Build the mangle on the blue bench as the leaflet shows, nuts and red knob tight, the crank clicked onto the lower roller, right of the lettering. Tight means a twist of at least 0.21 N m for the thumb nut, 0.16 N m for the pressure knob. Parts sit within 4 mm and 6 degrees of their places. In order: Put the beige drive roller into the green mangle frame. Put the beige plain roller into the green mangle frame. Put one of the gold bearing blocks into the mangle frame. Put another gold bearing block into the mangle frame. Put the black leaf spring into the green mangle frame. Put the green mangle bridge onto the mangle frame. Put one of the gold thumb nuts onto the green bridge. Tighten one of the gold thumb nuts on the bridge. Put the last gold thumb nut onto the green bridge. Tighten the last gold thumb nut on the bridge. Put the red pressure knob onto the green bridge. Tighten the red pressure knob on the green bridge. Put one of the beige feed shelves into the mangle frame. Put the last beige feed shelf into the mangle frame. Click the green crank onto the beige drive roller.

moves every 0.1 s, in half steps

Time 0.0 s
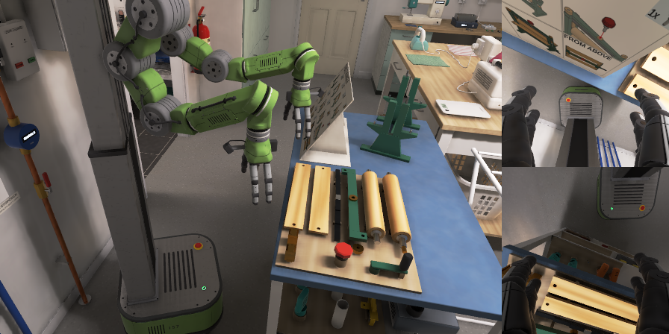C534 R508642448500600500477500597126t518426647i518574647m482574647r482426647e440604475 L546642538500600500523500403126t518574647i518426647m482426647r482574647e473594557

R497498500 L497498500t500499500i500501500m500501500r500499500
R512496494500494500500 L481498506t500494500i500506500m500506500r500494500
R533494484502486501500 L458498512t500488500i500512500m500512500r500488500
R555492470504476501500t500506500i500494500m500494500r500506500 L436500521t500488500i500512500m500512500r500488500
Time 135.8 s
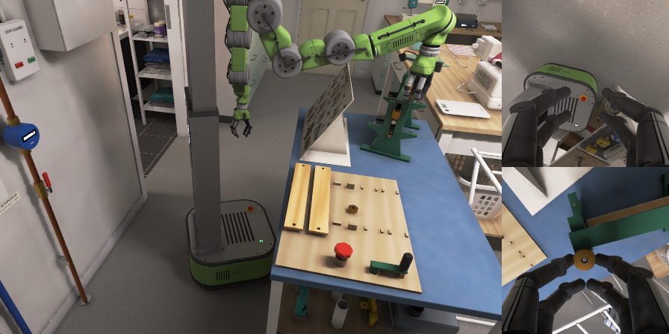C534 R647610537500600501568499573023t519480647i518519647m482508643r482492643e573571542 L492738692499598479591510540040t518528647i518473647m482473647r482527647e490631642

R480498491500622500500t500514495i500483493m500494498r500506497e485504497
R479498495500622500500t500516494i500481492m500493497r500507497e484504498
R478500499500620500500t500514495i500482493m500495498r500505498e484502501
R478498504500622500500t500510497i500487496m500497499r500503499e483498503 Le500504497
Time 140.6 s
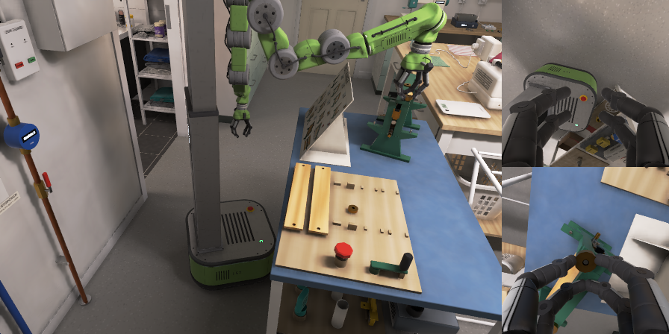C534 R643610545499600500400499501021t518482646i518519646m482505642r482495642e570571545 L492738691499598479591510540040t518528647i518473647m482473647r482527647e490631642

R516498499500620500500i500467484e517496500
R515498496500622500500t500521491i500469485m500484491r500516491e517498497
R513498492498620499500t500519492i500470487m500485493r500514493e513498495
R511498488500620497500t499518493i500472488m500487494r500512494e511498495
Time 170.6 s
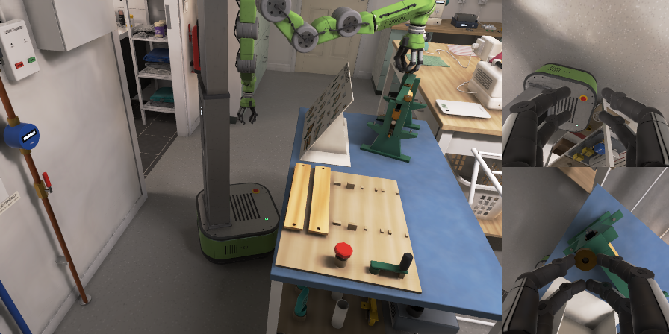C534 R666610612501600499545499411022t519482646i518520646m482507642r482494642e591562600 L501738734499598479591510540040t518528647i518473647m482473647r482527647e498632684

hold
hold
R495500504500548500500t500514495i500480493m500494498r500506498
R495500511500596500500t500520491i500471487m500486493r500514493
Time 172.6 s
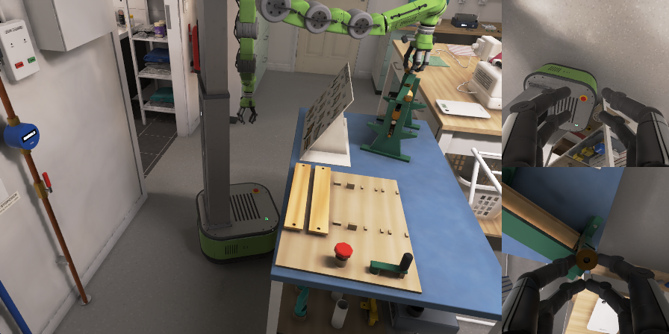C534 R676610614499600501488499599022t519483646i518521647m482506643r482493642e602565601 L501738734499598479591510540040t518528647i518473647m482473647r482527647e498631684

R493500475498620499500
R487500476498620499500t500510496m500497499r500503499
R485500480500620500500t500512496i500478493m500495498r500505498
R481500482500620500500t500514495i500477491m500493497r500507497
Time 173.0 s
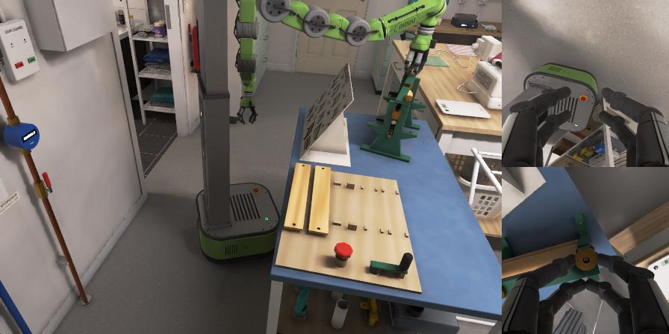C534 R674610610500600502576498565022t519482646i518521647m482506643r482493642e601571599 L501738734499598479591510540040t518528647i518473647m482473647r482527647e498631684

R479500485500620500500
R478500489500618500500t500511496i500484495m500495498r500505498
R476500495499620502500t500504499i500495499m500499500r500501500
R478500499499612502500t500499500i500501500m500501500r500499500
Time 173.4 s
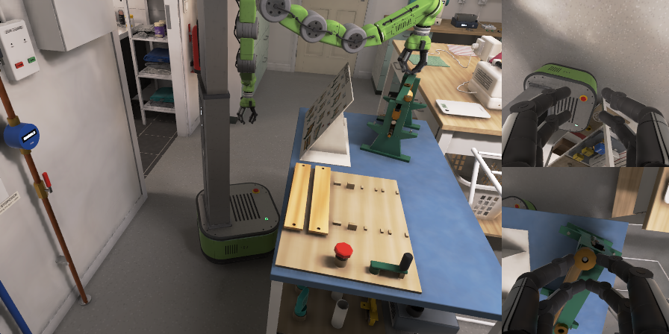C534 R670610609502600501599499484023t519481647i518520647m482506643r482494642e598577598 L501738734499598479591510540040t518528647i518473647m482473647r482527647e498631684

R487500501499568502500i500502500m500502500r500498500
R498498499499514504500t500499500i500502500m500502500r500498500e502478501 Le500500500
R508496499500450503500t500499499i500503500m500503500r500497500e506460499 Le498500499
R514498498500404500500t500496499i500505500m500508501r500492501
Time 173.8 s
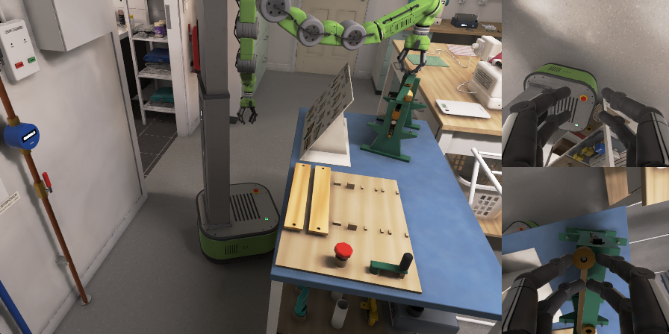C534 R669610609500600500595501470028t519478647i518522647m482508643r482491643e597573599 L501738734499598479591510540040t518528647i518473647m482473647r482527647e498632684

R516498499500384500500t500492499i500506499m500515502r500485502
R514496500500380500500t499492500m500515503r500485503
R514498505501380498500t499497501i500502500m500512503r500488503
R511498508501380498500t500501500m500507502
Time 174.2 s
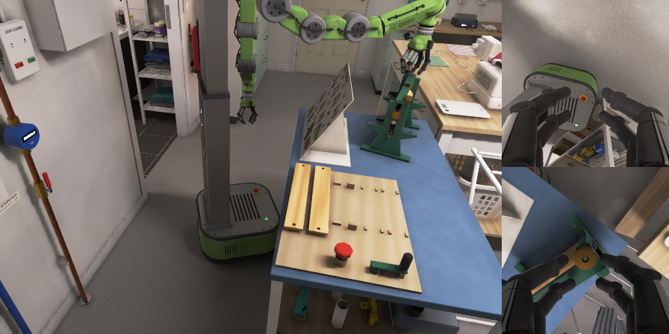C534 R673610609499600500585501552041t518470647i518528646m482523646r482476645e599566599 L501738734499598479591510540040t518528647i518473647m482473647r482527647e498632684

R508498513500380500500
R507498515500380500500m500502500r500498500
R503498517501382498500
R498498516501380498500r500499500
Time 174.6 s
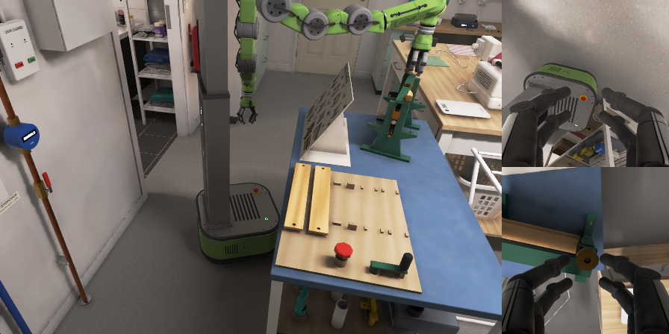C534 R675610612499600500525501597039t519472646i518528647m482527647r482473646e600560601 L501738734499598479591510540040t518528647i518473647m482473647r482527647e498632684

R493498517500380500500
R491498516500380500500
R488498514501380498500e491496509
R485498511501380498500e488510506
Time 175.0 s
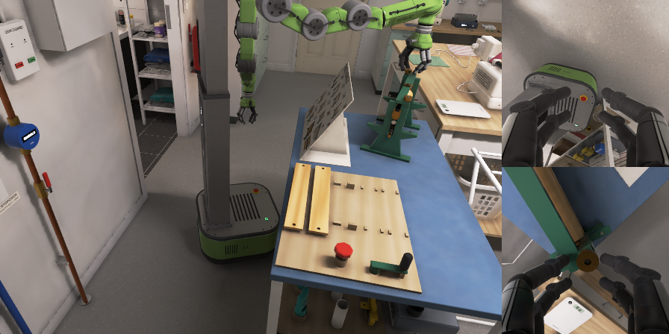C534 R675610616500600500442500581039t519472646i518528647m482527646r482473646e599557602 L501738734499598479591510540040t518528647i518473647m482473647r482527647e498632684

R481498509500380500500e489516505
R479498505500380500500e488514504
R479500502500380500500e484512501
R480500498500380500500e486514500
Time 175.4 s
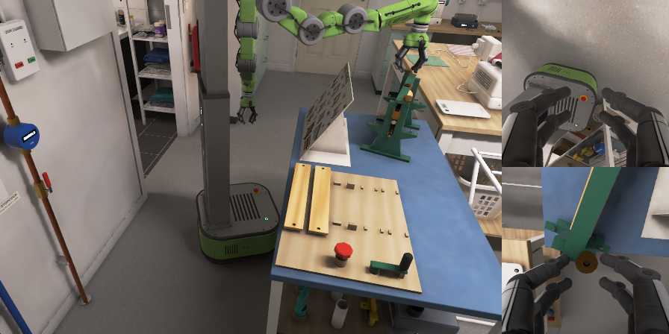C534 R671610618500600500400500497039t519472646i518528647m482527646r482473646e596560603 L501738734499598479591510540040t518528647i518473647m482473647r482527647e498631685

R479500495500380500500e487512498
R481498489500380500500e486506495 Le500500503
R483498486500380500500e490506493
R485500482500380500500e493508493
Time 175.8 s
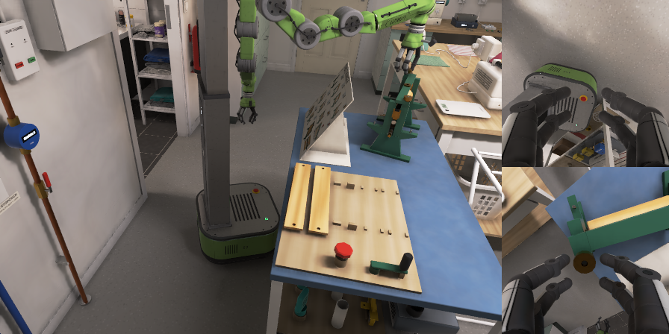C534 R668610616501600500438501422039t519472646i518528647m482527646r482473646e593563602 L501738734499598479591510540040t518528647i518473647m482473647r482527647e498631685

R490498483500378500500e496500492 Le500502500
R494498481500378500500t500502500i500496499m500498500r500502500e499498492
R498500479500380500500t500508500i500491499m500492500r500508500e503496492
R501498481500388500500t500504500i500498499m500498500r500502500e505494493
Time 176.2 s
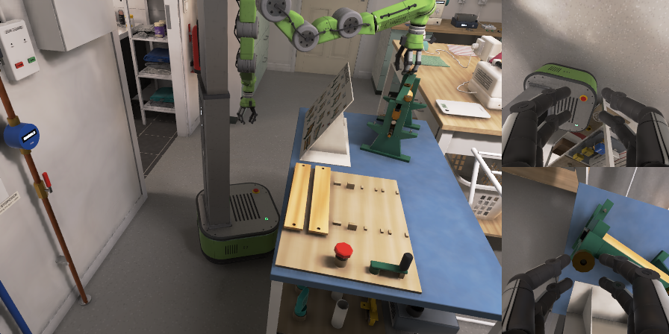C534 R667610612500600501520501402034t519475646i518525646m482525646r482475646e592563600 L501738734499598479591510540040t518528647i518473647m482473647r482527647e498631685

R501498488500428500500t500511497i500484495m500484495r500516495
R499498494500472500500t500523490i500467484m500467484r500533484
Rt499536480i500452468m500452468r500548468
Rt499537477i500453465m500461470r500539470
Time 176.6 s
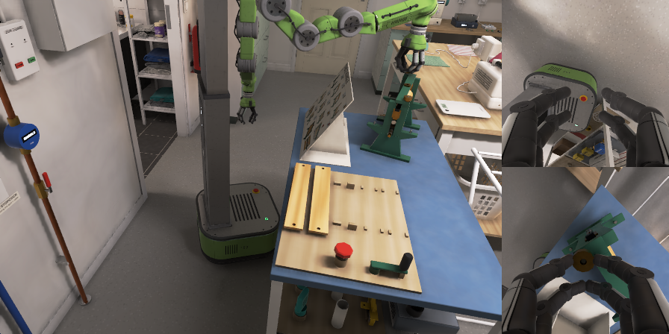C534 R667610611500600501551501414021t519479645i518516644m482505639r482495639e592562599 L501738734499598479591510540040t518528647i518473647m482473647r482527647e498631685

Rt500540476i500451464m500465474r500535474
Rr500534475
R494496501500526500500
R491496509500574500500
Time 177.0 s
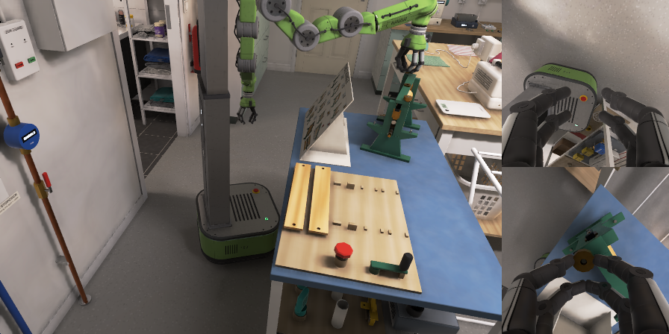C534 R667610612500600501545501411020t519480645i518517644m482504640r482495640e592563599 L501738734499598479591510540040t518528647i518473647m482473647r482527647e498631685

R492498514498608499500
R496498517498620499500
R500496517500620500500t499538477i500451464m500466474
R504496515501620498500
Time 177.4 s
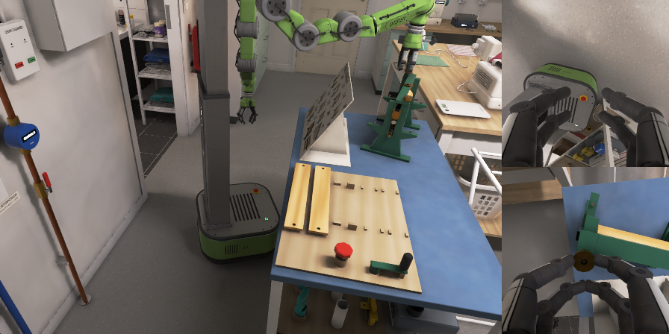C534 R666610615500600500476500403020t519480645i518517644m482504640r482495640e593567601 L501738734499598479591510540040t518528647i518473647m482473647r482527647e498631685

R508498513501622498500
R511498512500622500500t501537478i500452465m500467475r500533475
R513498509500620500500
R515498506500620500500
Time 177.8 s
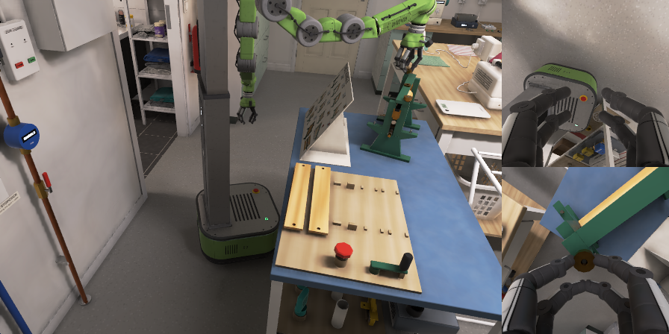C534 R669611618500600500406500467020t519481645i518517645m482504640r482495640e596569603 L501738734499598479591510540040t518528647i518473647m482473647r482527647e498631685

R517496500501622498500t500536479
R518496495500622497500
R517498493498622499500i500452466m500468476r500532476
R515498489500620500500
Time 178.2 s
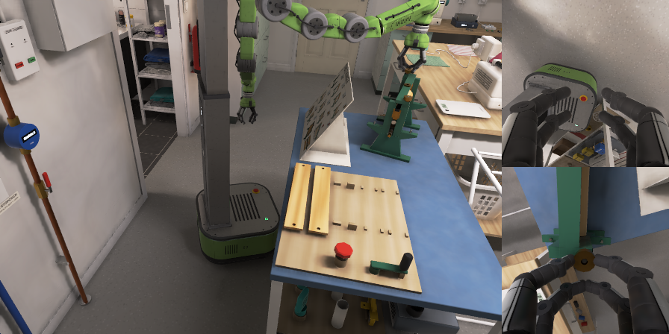C534 R673611618500600499414500552020t519481645i518517645m482504640r482495640e600568604 L501738734499598479591510540040t518528647i518473647m482473647r482527647e498631685

R513496485501620498500
R510496483498620499500t499535480i500453467r500532477
R507498480498620499500
R502498480498622499500
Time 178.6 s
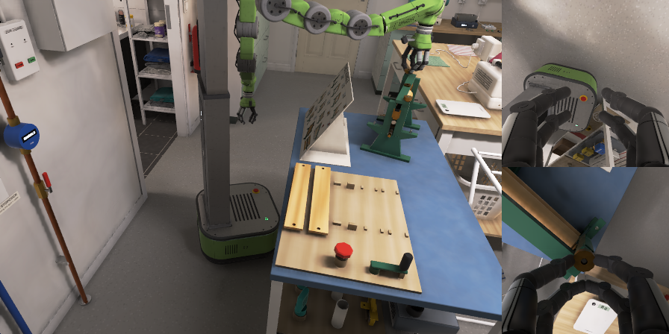C534 R675611615499600500474500597020t519481645i518517645m482504640r482495640e601565602 L501738734499598479591510540040t518528647i518473647m482473647r482527647e498631685

R498496479500622500500m500469477
R495498479500622500500
R489498480498620499500
R487496481498620499500
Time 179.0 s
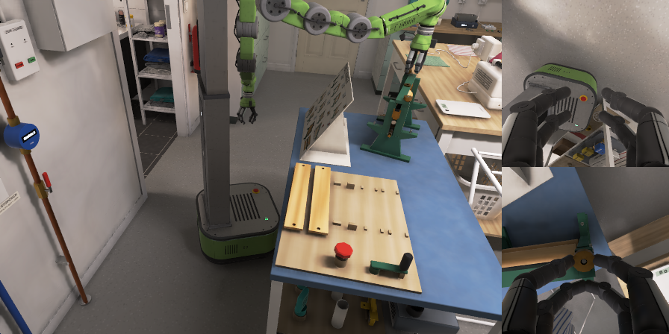C534 R674611611499600500566500575020t518481645i518517645m482504640r482495640e601569600 L501738734499598479591510540040t518528647i518473647m482473647r482527647e498631685

R484498484500622500500
R481498489500622500500
R481498492500618500500t500519492i500473487m500483490r500517490
R481498496500612500500t501500500i500499500m500499500r500501500
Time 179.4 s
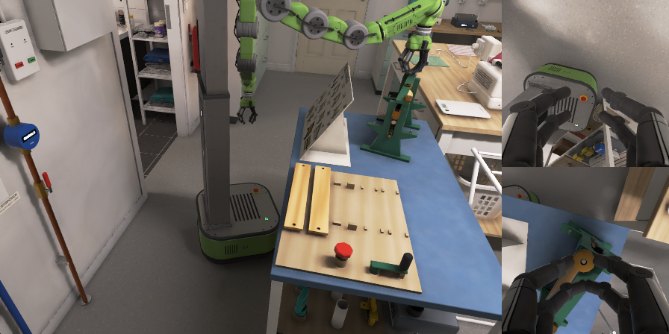C534 R671611610500600500600500498021t518480645i518517645m482505640r482495640e599574599 L501738734499598479591510540040t518528647i518473647m482473647r482527647e498631685

R482498497500594500500t500499500i500501500m500501500r500499500
R487496501500552500500t500499500i500502500m500501500r500499500
R494496501499500502500t500500499i500502500m500501500r500499500e497484500 Le500502500
R504498498500440503500t500499500i500502500m500501500r500499500e500466500 Le500504500
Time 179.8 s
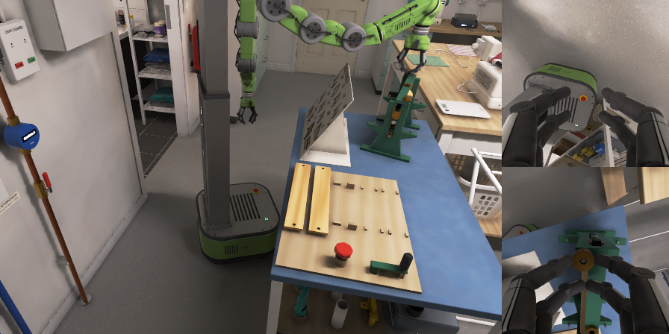C534 R669610610500600500592500460026t518477646i518519645m482507641r482493641e598575599 L501738734499598479591510540040t518528647i518473647m482473647r482527647e498631685

R510498497502400501500t500494500i500507501m500513503r500488503
R513498499501382498500i500508501m500516504r500484504
R515498503501380498500t500496501i500508501m500516504r500484504
R513500506500380500500t500500501i500503501m500511503r500489503
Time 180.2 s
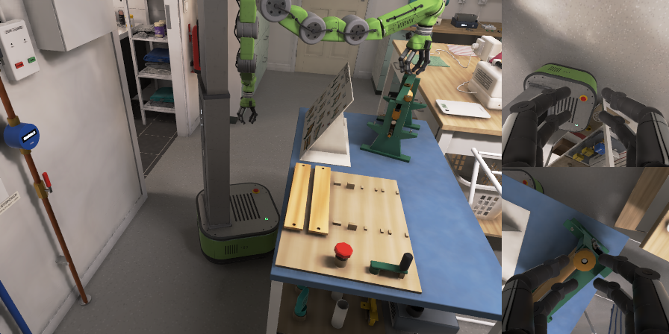C534 R673610610499600500593501537039t518471646i518526646m482521645r482479645e599568599 L501738734499598479591510540040t518528647i518473647m482473647r482527647e498631684

R511496508500380500500e505460506 Le500502500
R509496511501380498500r500497501e506464509
R505498513501380498500e501468508 Le500500503
R501498516501380498500m500501500r500499500
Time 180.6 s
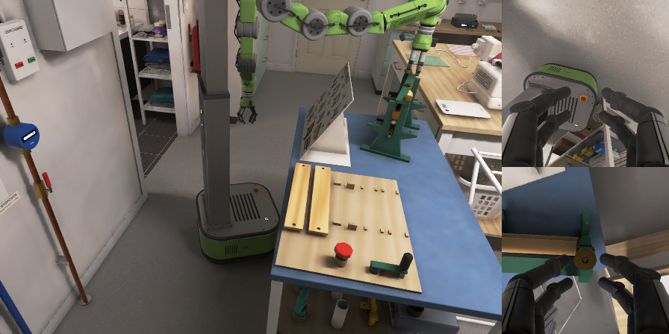C534 R675610612499600500531500595039t518472647i518527647m482526646r482474646e600561600 L501738734499598479591510540040t518528647i518473647m482473647r482527647e498631685

R497498518498382499500m500501500r500499500
R495496518498382499500
R490498515500380500500
R486498512502382501500e492504504
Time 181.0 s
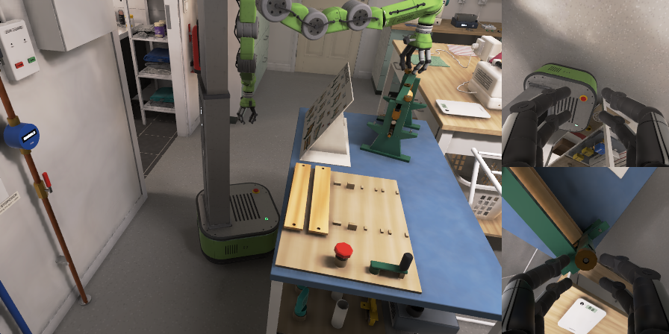C534 R675610616500600499447501585039t518472647i518527647m482527646r482473646e599556602 L501738734499598479591510540040t518528647i518473647m482473647r482527647e498631684

R483500510500382500500e491516506
R483500507500380500500e488516504
R480498503500380500500e486510502
R480498501500380500500e486514500
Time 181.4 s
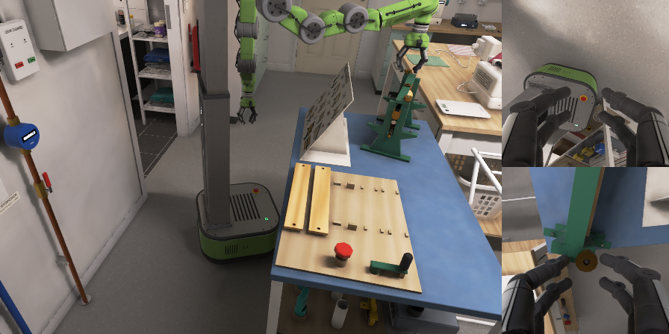C534 R672610618500600499401500515039t518472647i518527647m482527646r482473646e596560603 L501738734499598479591510540040t518528647i518473647m482473647r482527647e498631684

R480498498500380500500e487514498
R480500493500380500500e486508495 Le499502502
R481500489500380500500e487506494
R483500486502380501500e491506491
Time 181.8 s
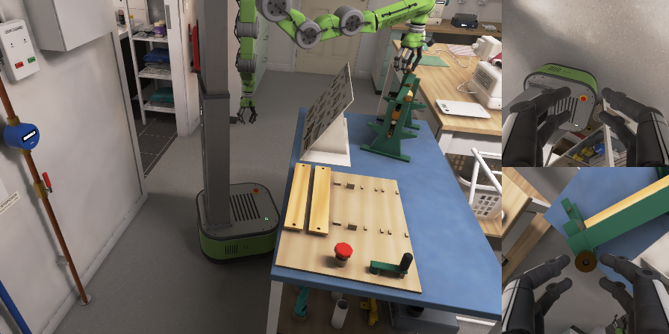C534 R668610617501600500425501434039t518472647i518527647m482527646r482473646e593562602 L501738734499598479591510540040t518528647i518473647m482473647r482527647e498631685

R487498484499380502500e496506492
R491498481499380502500e497504493
R494498481500380500500t500504500i500495500m500497500r500503500e499498492
R498498482500380500500t500510500i500490500m500491500r500509500e501494491
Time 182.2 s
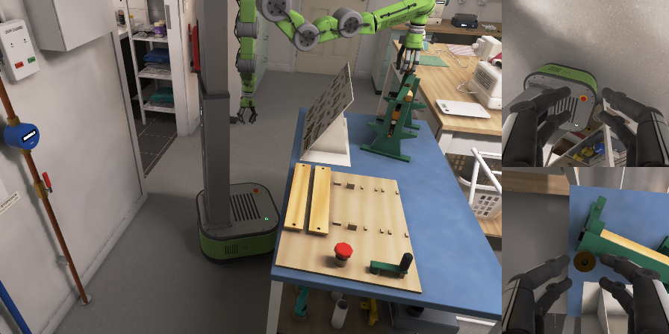C534 R667610614500600500502500400037t518473647i518527647m482527646r482473646e592563600 L501738734499598479591510540040t518528647i518473647m482473647r482527647e498631685

R500500483500394500500t500507498i500490497m500491498r500509498e503490492 Le500500503
R500498490500438500500t500501500i500498500m500500501r500500501e503494495
Rt501500500i500499500m500498501r500502501
R498498499t500499500i500501500m500497501r500503501
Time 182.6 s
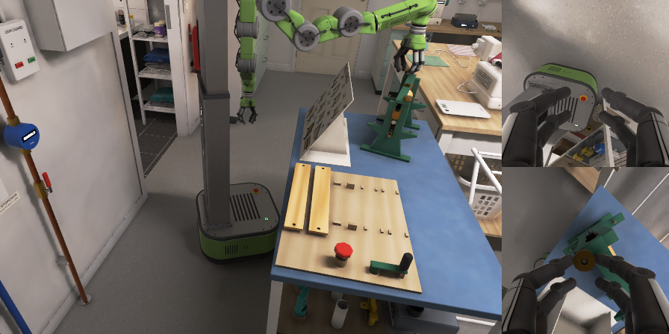C534 R667610612500600500549500413027t518478647i518521647m482522647r482478647e592562599 L501738734499598479591510540040t518528647i518473647m482473647r482527647e498631685

R498498499500500500500
Rt500515494i500479491m500479491r500521491
Rt500531485i500458476m500461476r500539476
Rt500541475i500448460m500452461r500548461
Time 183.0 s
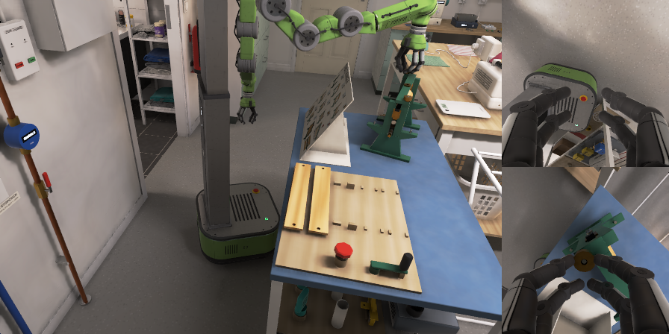C534 R667610612500600500549500413022t518480646i518518645m482505641r482495641e592562599 L501738734499598479591510540040t518528647i518473647m482473647r482527647e498631685

Rt500538477i500450463m500465472r500535472
R494496501t500537478i500452466m500467475r500533475
Rt500535480i500454469m500469478r500531478
Rt500533482i500455471m500470480r500530480
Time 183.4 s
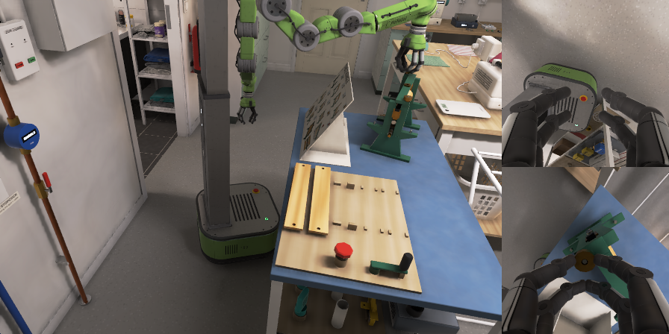C534 R667610612500600500549500413020t519481645i518518645m482505641r482495641e592562599 L501738734499598479591510540040t518528647i518473647m482473647r482527647e498631685

Rt500532483i500456472m500471481r500529481
Rt500531484i500457473m500472481r500528481
Rt500530485i500458475m500474483r500526483
R495496507500534500500t500529486i500459476m500475484r500525484
R494498513500582500500t500528486i500460477
R495498518501612498500t500527487m500476485r500524485
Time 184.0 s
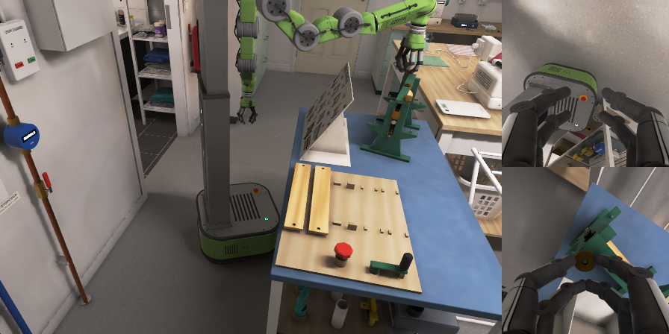C534 R667610613500600500524500403021t519481645i518518646m482505641r482495641e592564600 L501738734499598479591510540040t518528647i518473647m482473647r482527647e498631685

R498498520501620498500t500526487i500462478m500478486r500523486
R502498518500622500500t500526488i500462479m500478487r500522487
R507498517500622500500t500525488i500463480m500479487r500521487
R510498517500620500500
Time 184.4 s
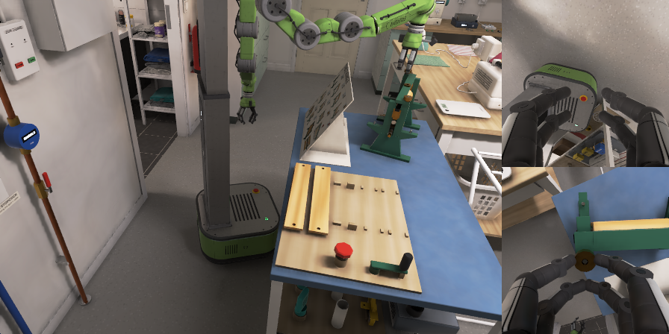C534 R667610616500600500450500413021t519481645i518518646m482505641r482495641e594568602 L501738734499598479591510540040t518528647i518473647m482473647r482527647e498631685

R512498514501620498500t500524489i500464481m500480488r500520488
R516498509501620498500
R517498504501620498500
R518498503500620500500t500523490i500465482m500481489r500519489
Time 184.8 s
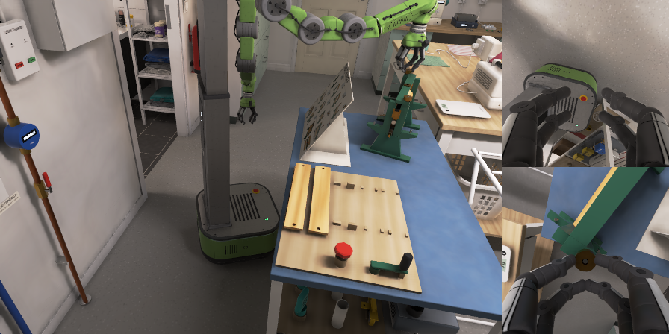C534 R670610618500600500400500494021t519482645i518519646m482505641r482495641e598569604 L501738734499598479591510540040t518528647i518473647m482473647r482527647e498631685

R518498498500620500500
R517498493498622499500t500522490m500482489
R515498489500620497500i501466483m500482490r500518490
R512498486500620497500i501467483m500483490r500517490
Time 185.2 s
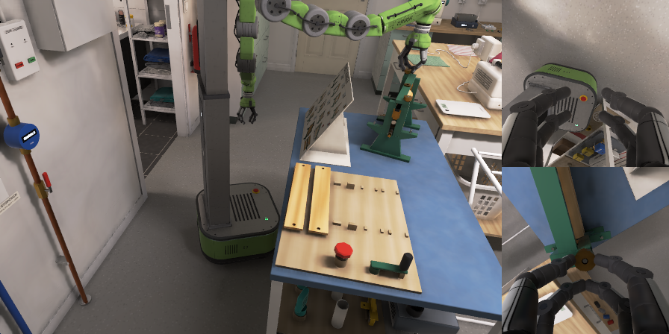C534 R674610617499600499432500573021t519481646i518518646m482505641r482495641e601566603 L501738734499598479591510540040t518528647i518473647m482473647r482527647e498631685

R509498484501620498500t499522491
R505498482500622500500
R501498481500622500500
R497498480498622499500t500522490i501469484m500484491r500516491
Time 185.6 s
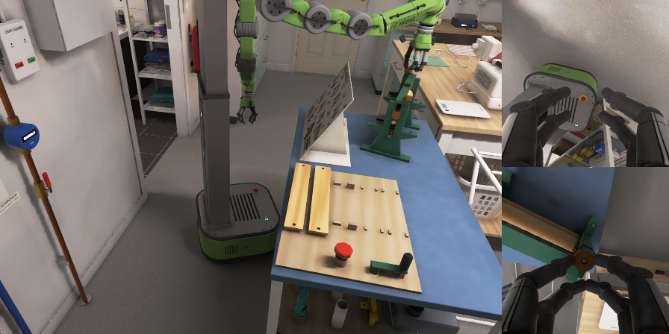C534 R675610614499600500512500599021t518480646i518518646m482505641r482495641e602565601 L501738734499598479591510540040t518528647i518473647m482473647r482527647e498631685

R492498480498622499500t500522491i501470486m500485492r500515492
R488498482500620500500t500521491i501471486m500486492r500514492
R486498485500620500500i501471486
R482498487500622500500i501472487m500487493r500513493
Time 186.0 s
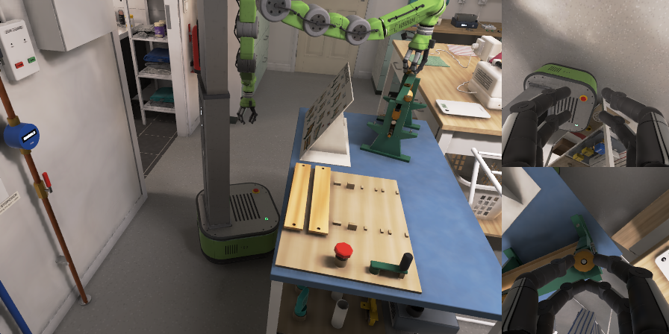C534 R673610611499600500584501554021t518480646i518517646m482505642r482495642e601570600 L501738734499598479591510540040t518528647i518473647m482473647r482527647e498631685

R480498491500622500500t500519493i501475489m500488494r500512494
R478498497500620500500t500509497i500488496m500494497r500506497
R480498501500616500500t500499500i500499500m500500501r500500501
R483500503500584500500t500499500i500501500m500501500r500499500
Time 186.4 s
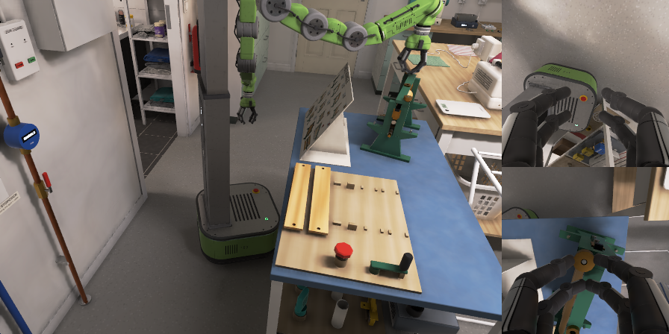C534 R670610610500600501596500471023t518479647i518518646m482506642r482494642e599575599 L501738734499598479591510540040t518528647i518473647m482473647r482527647e498631685

R490500500t500499500i500502500m500501500r500499500
R500500497500474500500t500498499i500502499m500502499r500498499e497478500 Le500502500
R509498494500420500500t500496500i500503500m500503500r500497500
R512500496500388500500t500492500i500507500m500514503r500486503
